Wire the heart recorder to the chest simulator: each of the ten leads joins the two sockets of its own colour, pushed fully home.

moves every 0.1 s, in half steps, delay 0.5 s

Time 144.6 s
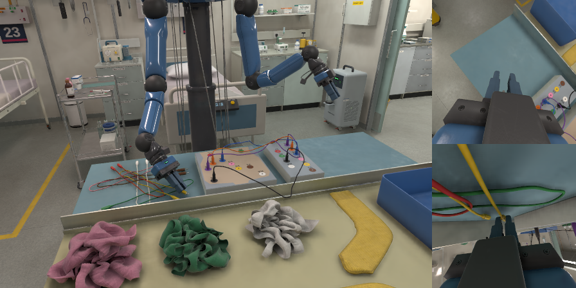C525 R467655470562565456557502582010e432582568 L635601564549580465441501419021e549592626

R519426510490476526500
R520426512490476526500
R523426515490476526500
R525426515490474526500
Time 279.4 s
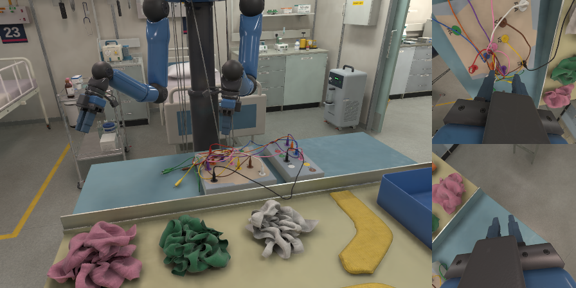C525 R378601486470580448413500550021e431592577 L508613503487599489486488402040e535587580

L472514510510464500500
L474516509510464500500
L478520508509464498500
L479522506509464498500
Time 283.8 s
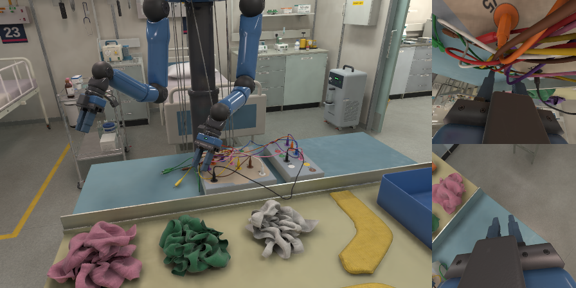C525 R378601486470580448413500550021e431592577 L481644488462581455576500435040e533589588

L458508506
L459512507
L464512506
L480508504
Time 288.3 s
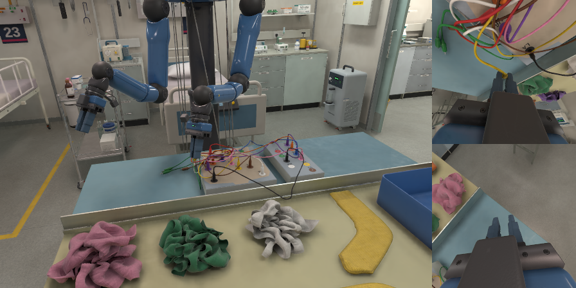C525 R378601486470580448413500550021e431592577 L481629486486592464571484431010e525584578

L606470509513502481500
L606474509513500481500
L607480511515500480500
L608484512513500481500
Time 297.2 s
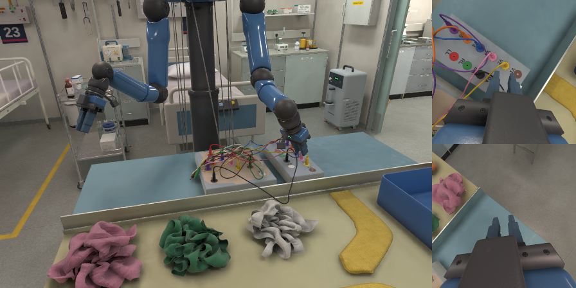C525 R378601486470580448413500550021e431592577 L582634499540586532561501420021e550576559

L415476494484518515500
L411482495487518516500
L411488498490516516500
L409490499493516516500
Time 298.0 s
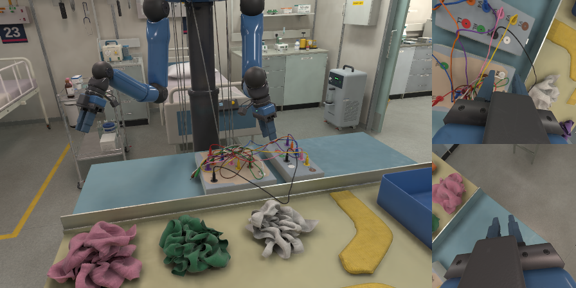C525 R378601486470580448413500550021e431592577 L547616496524597494533486407040e540584574

L410508504509514514500
L413512504512514511500
L421518505514514511500
L433524506513516510500
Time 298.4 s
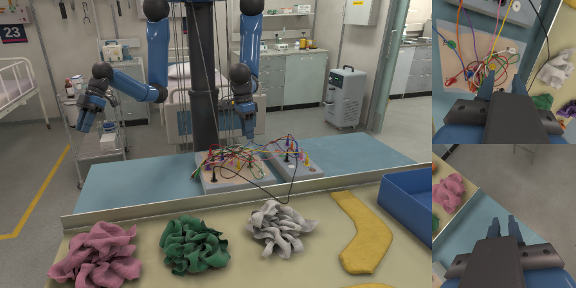C525 R378601486470580448413500550021e431592577 L527615496511599489524487404040e536585575

L451528504504516512500
L472528500497514515500
L488518502
L498506501498504504500
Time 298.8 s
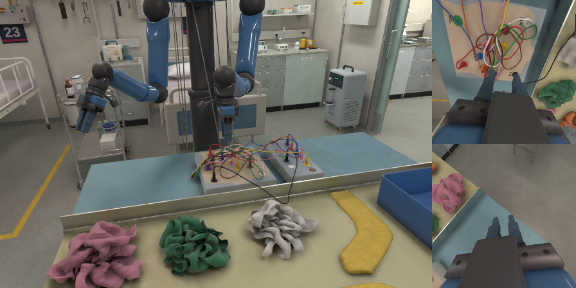C525 R378601486470580448413500550021e431592577 L507617496501600496514496401040e531583572

hold
L500498500500500500500
L500500503
L501504517
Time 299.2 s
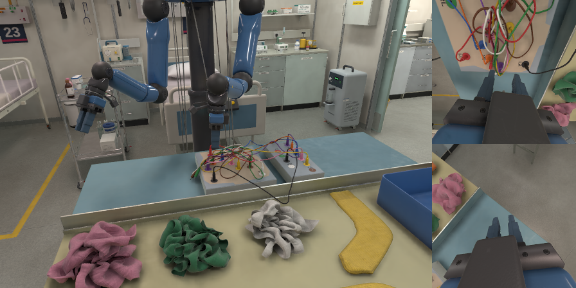C525 R378601486470580448413500550021e431592577 L497623497492600500503500400040e528581570

L499506534
L500506541
L499508542
L499510542502498499500
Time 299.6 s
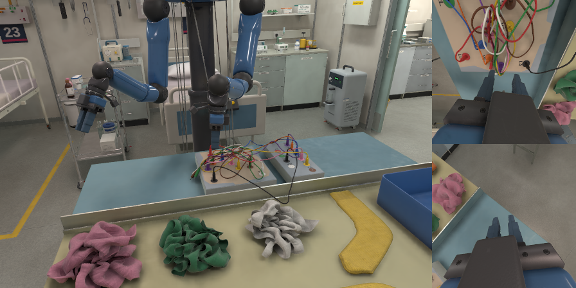C525 R378601486470580448413500550021e431592577 L497623497491600500502500400040e529582571

L499508537
L499504521
hold
L501500502
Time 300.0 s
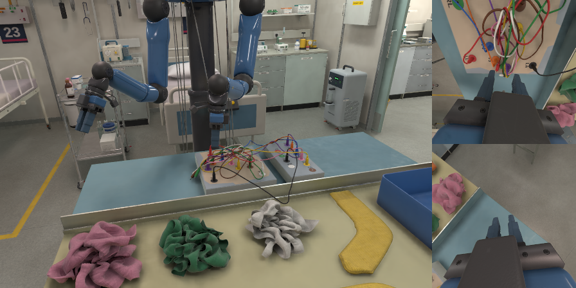C525 R378601486470580448413500550021e431592577 L497625503491600500502500400040e530584576

hold
L497500500500500500472
L483504498499502498500
L468510495499504496500
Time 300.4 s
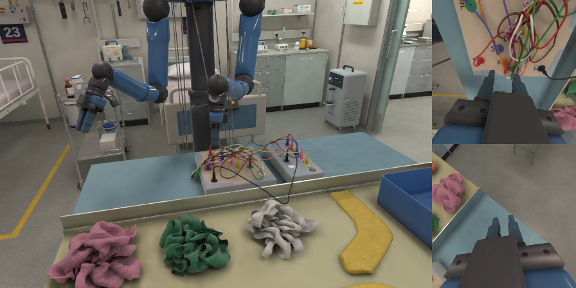C525 R378601486470580448413500550021e431592577 L497626510492600500503500400040e531587582

L454520491501504494500
L446530490
L447548492499502496500
L455564493499504496500
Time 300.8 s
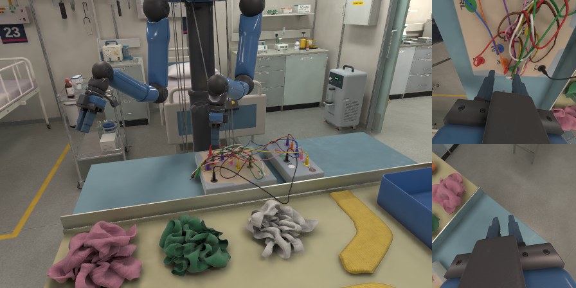C525 R378601486470580448413500550021e431592577 L497626510492600500503500400040e531587582

L472562494499504496500
L490554498499504496500
L499542498
L501534502499504498500
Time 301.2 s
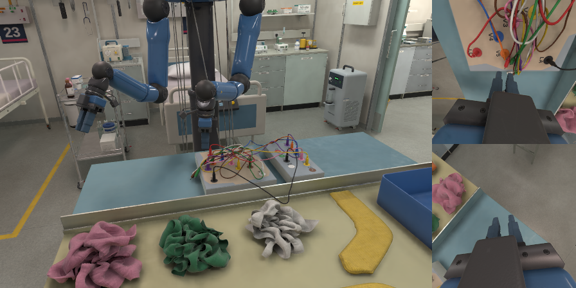C525 R378601486470580448413500550021e431592577 L486632509495600500501500400012e526585579

L501524502
L500514500
L500506500
hold
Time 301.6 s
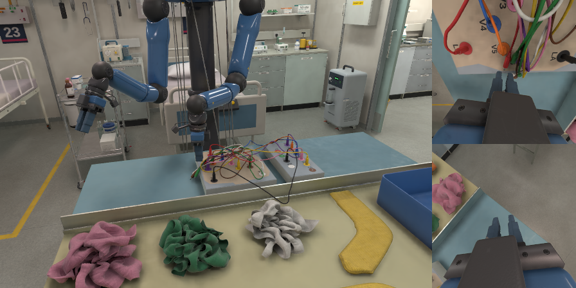C525 R378601486470580448413500550021e431592577 L481646508499600500498500400012e522583576

hold
L500500500500500500488
hold
hold
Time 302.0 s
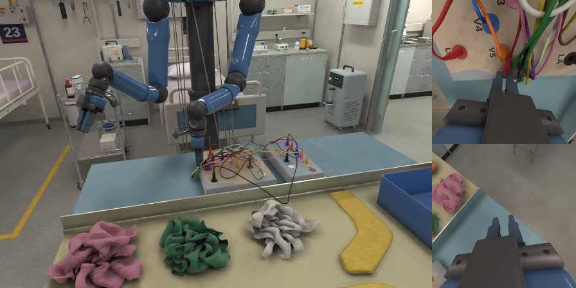C525 R378601486470580448413500550021e431592577 L481650508500600500496500400012e522583576

hold
hold
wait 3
L488496502501500504500
L477496503500502510500
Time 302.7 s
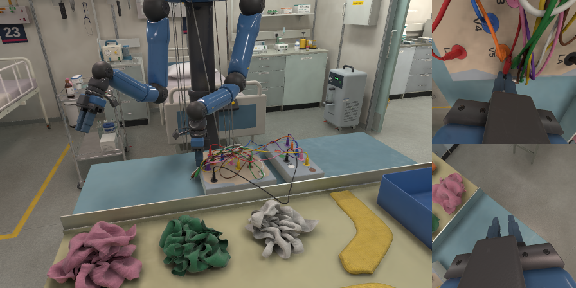C525 R378601486470580448413500550021e431592577 L481650507500600500496500400002e522583576

L464496503500502513500
L455496505500502513500
L447496505502502512500
L439500504502502512500
L429504504501502514500
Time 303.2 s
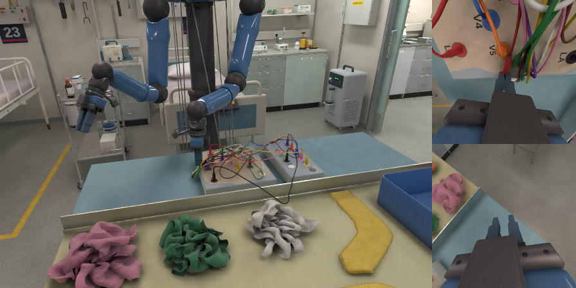C525 R378601486470580448413500550021e431592577 L479650508497600500496500400002e521582576

L424508505501502514500
L423512506500502513500
L425518507499502514500
L434522505500502516500
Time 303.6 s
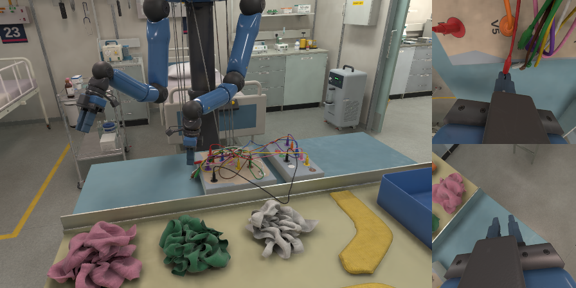C525 R378601486470580448413500550021e431592577 L469649509489599501495500400002e519582575

L444524504501502514500
L455526505500502513500
L464526503500502513500
L474520500501502514500
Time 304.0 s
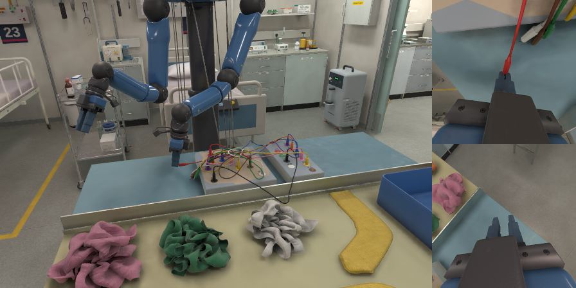C525 R378601486470580448413500550021e431592577 L452652510479598502493500400002e513577571

L483512501500502513518
L491506502499500508500
hold
hold
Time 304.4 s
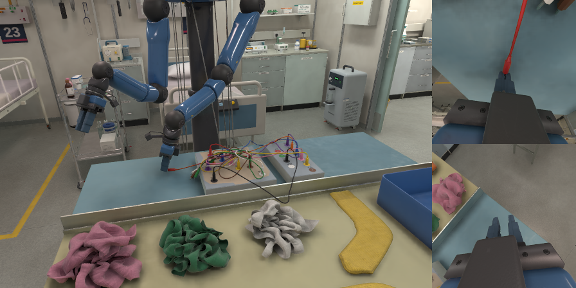C525 R378601486470580448413500550021e431592577 L441658511470595503491500400002e506572567

hold
hold
L502498499
L502488499
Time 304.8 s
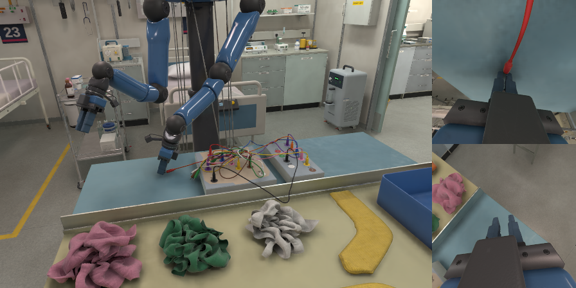C525 R378601486470580448413500550021e431592577 L438660511463593503491500400014e505569564

L503476500501500502520
L508470501502500509500
L517464499502500519500
L526468500503500526500
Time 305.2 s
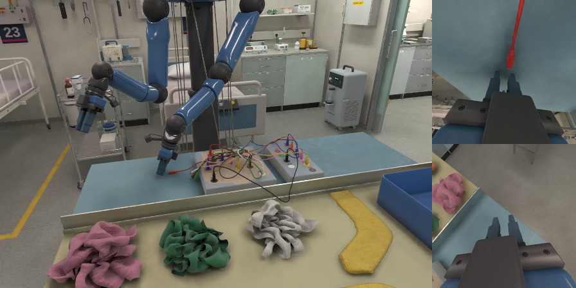C525 R378601486470580448413500550021e431592578 L438660511463593503491500400020e505569565

L532472498503500529500
L536476497503500529500
L537482498503502529500
L534494498502500527500
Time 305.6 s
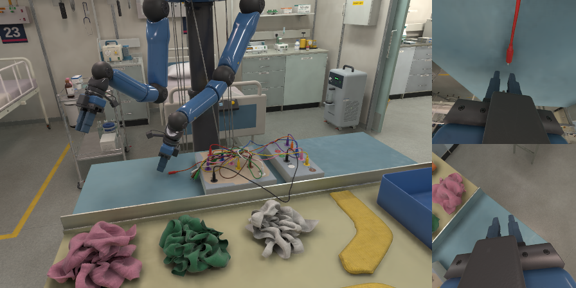C525 R378601486470580448413500550021e431592577 L439655511459591504491500400025e508573567

L529506497502500524500
L517506499501500514500
L506502498
hold
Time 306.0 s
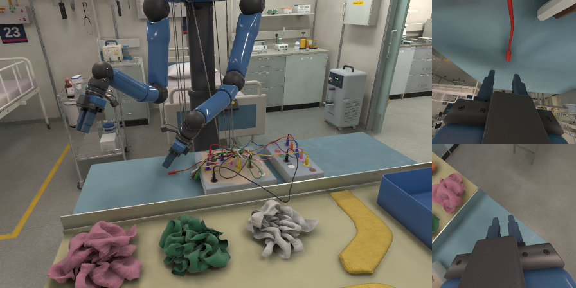C525 R378601486470580448413500550021e431592577 L447649510440580506491500400040e519581573

hold
L498506501500494490486
L496512501499490480500
L493520501499488477500
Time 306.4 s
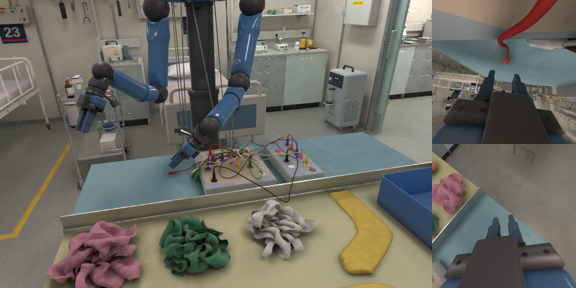C525 R378601486470580448413500550021e431592577 L452649510429571506491500400040e526583575

L493526498499488477500
L496528498499490480500
L497528500499492486500
L500524500499496493500
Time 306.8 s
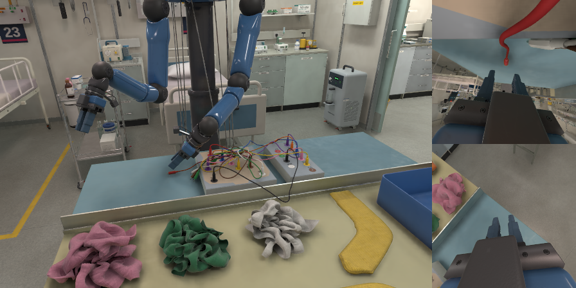C525 R378601486470580448413500550021e431592577 L452650510433574504493500400040e525583575

L500514500
hold
L501502502
L501500502500500500474
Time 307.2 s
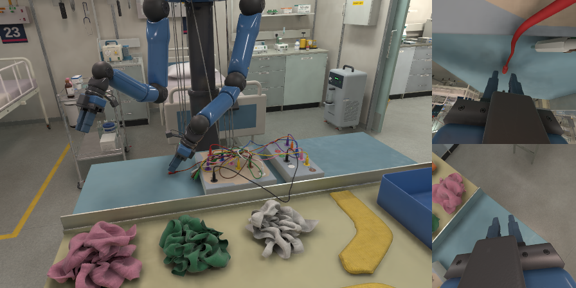C525 R378601486470580448413500550021e431592577 L450655509444583500501500400026e522582575

hold
hold
L500500500
hold
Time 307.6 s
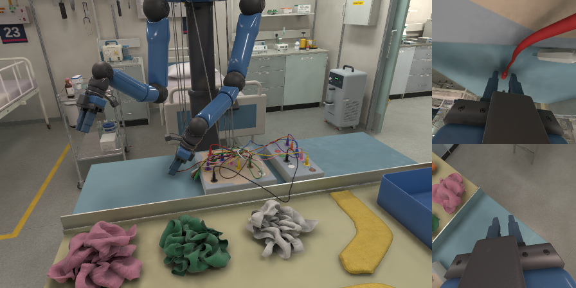C525 R378601486470580448413500550021e431592577 L450659509447585499503500400026e520582574

hold
hold
hold
L501482502499500498500
L504464502493502498500
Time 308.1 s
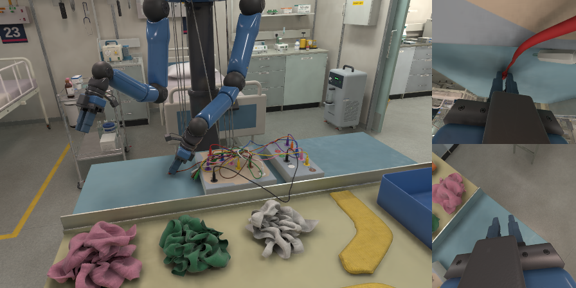C525 R378601486470580448413500550021e431592577 L450659510447585499503500400010e520582575

L514448507486506496500
L524436514481510492500
L541426521476512489500
L554424528471514487500
L563428533470514486500
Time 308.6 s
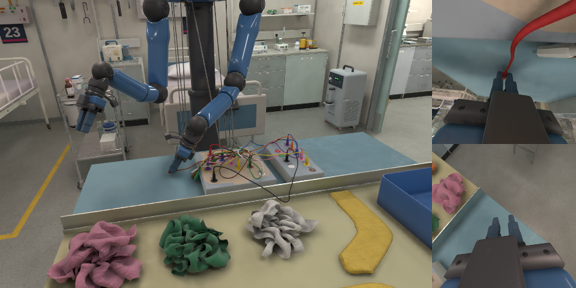C525 R378601486470580448413500550021e431592577 L451656510448585498502499400010e521582575

L572434534470514483500
L577442535474514480500
L582448534475516479500
L586456533475516479500
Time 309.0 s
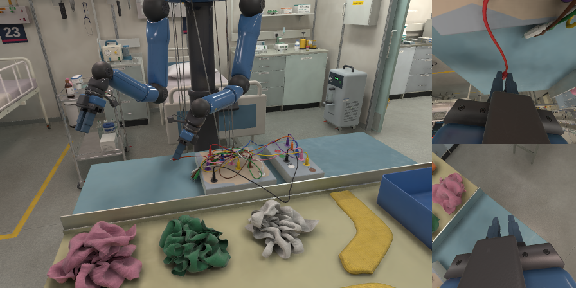C525 R378601486470580448413500550021e431592577 L458641513453587487494482402010e527588586

L591460532477514478500
L594464529477514475500
L598470528478516474500
L601474526478516474500
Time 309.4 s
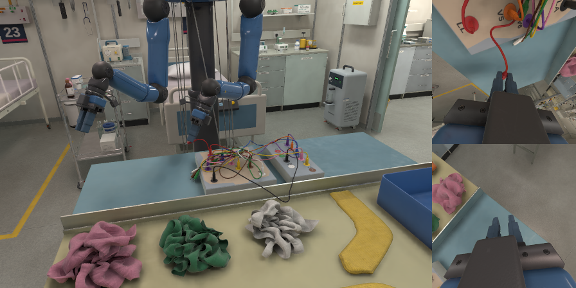C525 R378601486470580448413500550021e431592577 L474627521462588472480463409010e536592601

L601478523480514472500
L605484521484514471500
L606488516483514470500
L607494514485514469500
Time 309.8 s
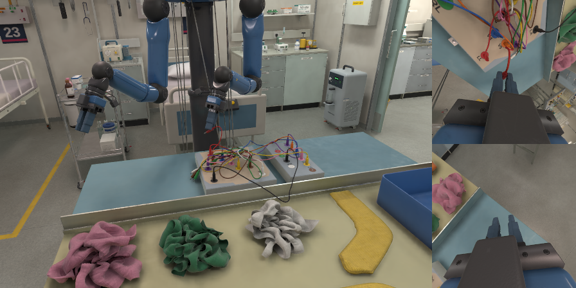C525 R378601486470580448413500550021e431592577 L494618528473588460463452420010e545593616

L608498512486514467500
L608506510488512469500
L607512508489512468500
L606524504491512466500
